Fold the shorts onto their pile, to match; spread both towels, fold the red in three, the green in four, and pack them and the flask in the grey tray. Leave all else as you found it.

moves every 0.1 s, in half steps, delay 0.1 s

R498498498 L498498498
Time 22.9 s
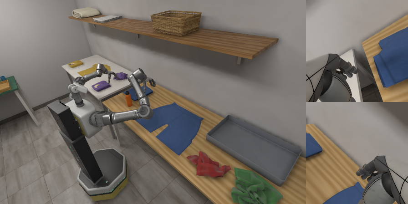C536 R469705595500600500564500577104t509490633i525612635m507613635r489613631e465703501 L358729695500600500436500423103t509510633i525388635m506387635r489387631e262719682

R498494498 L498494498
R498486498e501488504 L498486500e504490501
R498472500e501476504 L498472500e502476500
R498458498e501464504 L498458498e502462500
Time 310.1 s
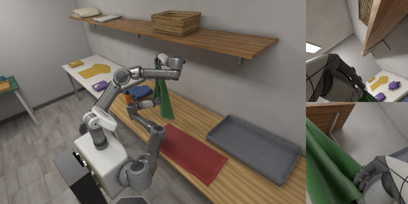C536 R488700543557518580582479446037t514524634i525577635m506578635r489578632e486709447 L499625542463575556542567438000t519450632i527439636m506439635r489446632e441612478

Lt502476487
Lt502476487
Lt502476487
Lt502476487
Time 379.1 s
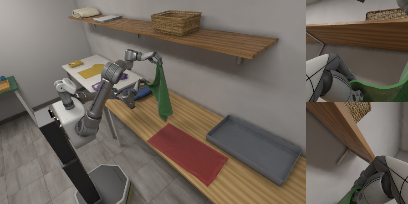C536 R500628550565576491575435491000t518548633i521561636m505557635r489552632e432601467 L473678570590526536512564424000t518455632i518441635m506442635r489447632e378711595

R503506509502476500500t503526487 L478470535509504518500t503474487
R501506508502476498500t503526487 L478466537509506520500t503474487e469464542
R498508510500476498500t503526487 L477466541509506520500t503474487e464458545
R498506510500476500500t503526486 L479464543509506520500t503474487
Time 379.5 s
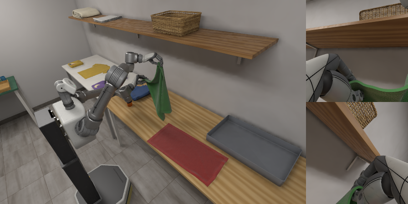C536 R501630552566575503575434503000t518549633i521561636m505557635r489552632e437603460 L469673578587535535500570428000t518455632i518441635m505442635r489447632e372705603

R500506512500476500500t503526486 L480464545509504522500t503474487
R500506512502476500500t503526487 L482462546509504522500t503474487
R500508512502476498500t503526487 L483462544511506520500t503474487
R500508514500476498500t503526487 L483460544511506520500t503474487e460452534
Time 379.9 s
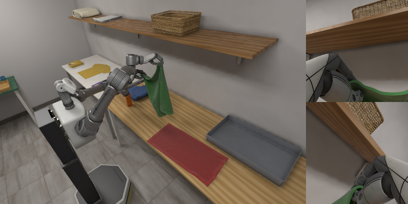C536 R502631555565575514573434516000t518549633i521561636m505557635r489552632e441605454 L465667587582546535487573433000t518455632i518441635m505443635r489447632e365696611

R497508516500476500500t503526487 L482460546509506520500t503474487
R499506516500478500500t503526487 L484460548509504522500t503474487
R499508516502478500500t503526487e516516488 L486462546509504520500t503474487
R501508516502478498500t503526487 L489464545509506520500t503474487
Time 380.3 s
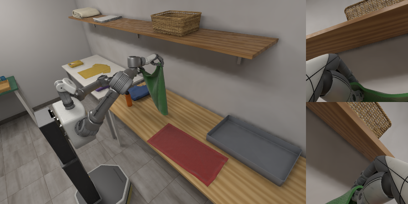C536 R502633559562575524570434527000t518549633i521561636m505557635r489552632e445608449 L462659597576555535474575439000t518455632i518441635m505443635r489447632e357686618

R501508518500478498500t503526486 L489464545509506518500t503474487
R501508520500480500500t503526486 L489464545507504517500t503474487e467454515
R498510522500480500500t503526487 L491464545507504517500t503474487e472458512
R498508522502482500500t503526487 L493464545507504517500t503474487e476462508
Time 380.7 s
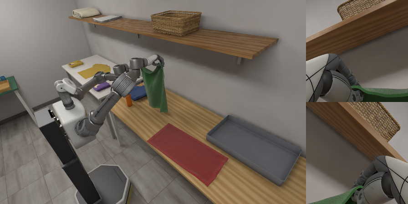C536 R502636564558574533564433537000t518549633i521561636m505556635r489552632e448610447 L460653606569563536461574445000t518455632i518441635m505443635r489447632e350678621

R498508524502482500500t503526486 L495464546507504517500t503474487e479466507
R500508526502482500500t503526486 L497464546509504518500t503474488e479462505
R500510526500480500500t503526486 L496464548509504518500t503474488
R500510526500480500500t503526486 L499466546507504517500t503474487
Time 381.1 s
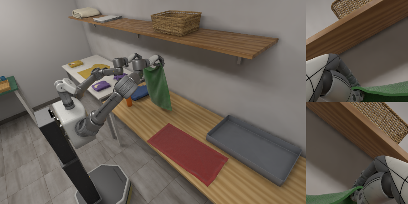C536 R502638569553574540559433545000t518549633i521561636m505556635r489552632e451613448 L459646616561569538451571450000t518455632i518441635m505443635r489447632e345669623

R498506524500484500500t503526486 L498468540506504513500t503474487i503520491r500501500
R499504518502488500500t503526486 L499476530506504511500t503474487
R498502512502492500500t503526486 L497484518t503474487
Rt503526486 L497490506t503474487
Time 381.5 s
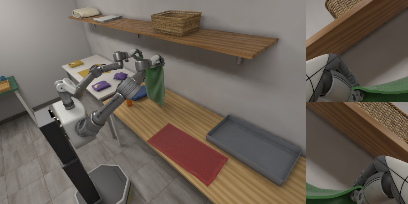C536 R502640575548575546554433551000t518549633i521561636m505556635r489552632e453617449 L459641625555574540442567455000t518455632i518441635m505443635r489448632e343663622

Rt503526486 Lt503474487
Rt503526486 Lt503474487
Rt503526486 Lt503474487
Rt503526486 Lt503474487
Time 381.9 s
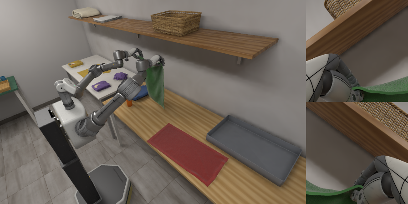C536 R502640576548574547553433552000t518549633i521561636m505556635r489552632e454617449 L459640626554574540441567455000t518455632i518441635m505443635r489448632e343662622

Rt503526486 Lt503474487
Rt503526486 L501500496t503474487
Rt503526486 Lt503474487
Rt503526486 Lt503474487
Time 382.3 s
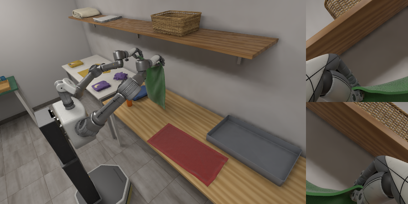C536 R502640576548574547553433552000t518549633i521561636m505556635r489552632e454617449 L459640626554574540441567455000t518455632i518441635m505443635r489448632e343662622

Rt503526486 Lt503474487
Rt503526486 Lt503474487
Rt503526487 Lt503474487
Rt503526487 Lt503474487
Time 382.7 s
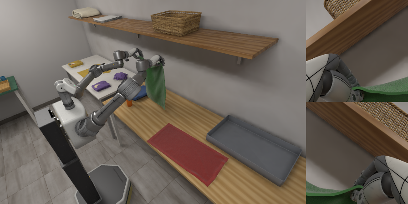C536 R502640576548574547553433552000t518549633i521561636m505556635r489552632e454617449 L460640626554574540441567455000t518455632i518441635m505443635r489448632e343662622

Rt503526486 Lt503474487
Rt503526486 Lt503474487
Rt503526486 Lt503474487
Rt503526486 Lt503474487
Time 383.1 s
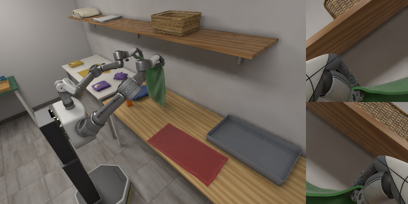C536 R502640576548574547553433552000t518549633i521561636m505556635r489552632e454617449 L460640626554574540441567455000t518455632i518441635m505443635r489448632e343662622

Rt503526486 Lt503474487
Rt503526486 Lt503474487
Rt503526486 Lt503474487
Rt503526486 Lt503474487
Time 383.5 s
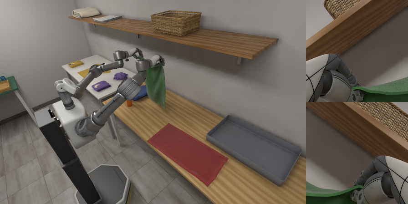C536 R502640576548574547553433552000t518549633i521561636m505556635r489552632e454617449 L460640626554574540441567455000t518455632i518441635m505443635r489448632e343662622

Rt503526486 Lt503474487
Rt503526486 Lt503474487
Rt503526487 Lt503474487
Rt503526487 Lt503474487
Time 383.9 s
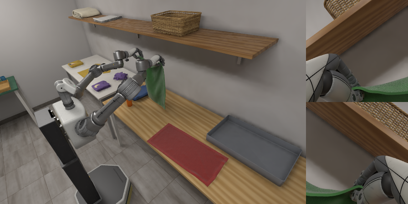C536 R502640576548574547553433552000t518549633i521561636m505556635r489552632e454617449 L460640626554574540441567455000t518455632i518441635m505443635r489448632e343662622

Rt503526486 Lt503474487
Rt503526486 Lt503474487
Rt503526486 Lt503474487
Rt503526486 Lt503474487
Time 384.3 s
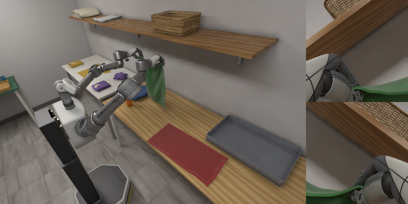C536 R502640576548574547553433552000t518549633i521561636m505556635r489552632e454617449 L460640626554574540441567455000t518455632i518441635m505443635r489448632e343662622

Rt503526486 Lt503474487
Rt503526486 Lt503474487
Rt503526486 Lt503474487
Rt503526486 Lt503474487
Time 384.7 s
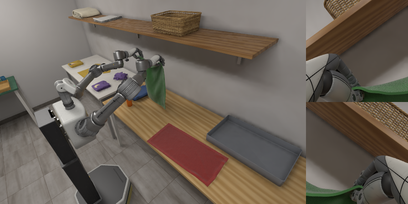C536 R502640576548574547553433552000t518549633i521561636m505556635r489552632e454617449 L460640626554574540441567455000t518455632i518441635m505443635r489448632e343662622

Rt503526486 Lt503474487
Rt503526486 Lt503474487
Rt503526486 Lt503474487
Rt503526486 Lt503474487
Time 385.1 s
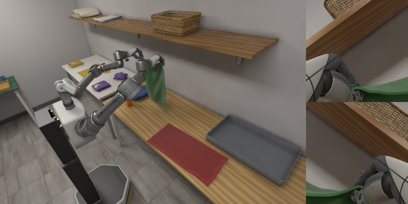C536 R502640576548574547553433552000t518549633i521561636m505556635r489552632e454617449 L460640626554574540441567455000t518455632i518441635m505443635r489448632e343662622

Rt503526486 Lt503474487
Rt503526487 Lt503474487
Rt503526487 Lt503474487
Rt503526486 Lt503474487
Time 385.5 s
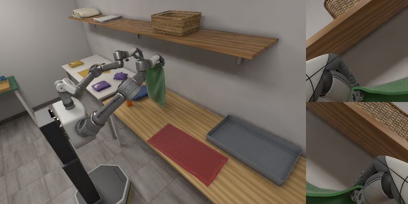C536 R502640576548574547553433552000t518549633i521561636m505556635r489552632e454617449 L460640626554574540441567455000t518455632i518441635m505443635r489448632e343662622

Rt503526486 Lt503474487
Rt503526486 Lt503474487
R498498498t503526486 L498498500t503474487
R509500506500498498500t503526486 L507500507502500500500t503474487
R522504516503498496500t503526486 L519504517502500498500t503474487
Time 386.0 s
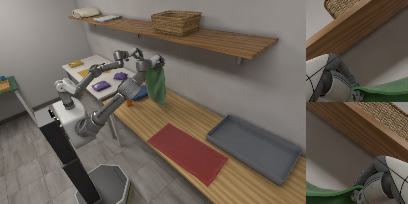C536 R503640576548574547553433552000t518549633i521561636m505556635r489552632e454617449 L460640626554574540441567455000t518455632i518441635m505443635r489448632e343662622

R536512528503500496500t503526486e516526539 L534512530503502496500t503474487
R547518536505500495500t503526487e519532548 L544520540505502495500t503474487
R550520541505500495500t503526487 L548520544505500495500t503474487
R550522539507500495500t503526487 L548522544505500493500t503474487
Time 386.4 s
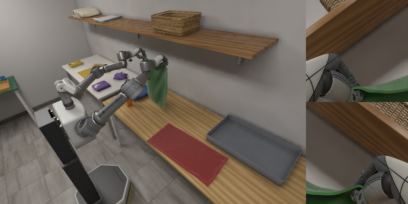C536 R511643582550572549551431551000t518549633i521561636m505556635r489552632e456621455 L467643633556572541442570457000t518455632i518441635m505443635r489448632e346665621

R549522536507500493500t503526486 L546522542505500493500t503474487e530522489
R549522536507500493500t503526486 L544522540505500493500t503474487
R548522540507500493500t503526486 L546520540505500493500t503474487
R550524541505500495500t503526487e514560561 L548524542505500493500t503474487
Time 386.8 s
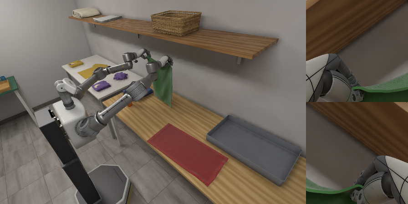C536 R522648591552568551549427548000t518549633i521561636m505556635r489552632e461631464 L478648642559568544445573459000t518455632i518441635m505443635r489448632e352669619

R556528543505498495500t503526487e511564571 L553528547t503474487
R557526548505500495500t503526487 L555528549503500494500t503474487
R555530545505500495500t503526486 L553530547505500493500t503474487
R550530542505500495500t503526486 L548532544505500493500t503474487
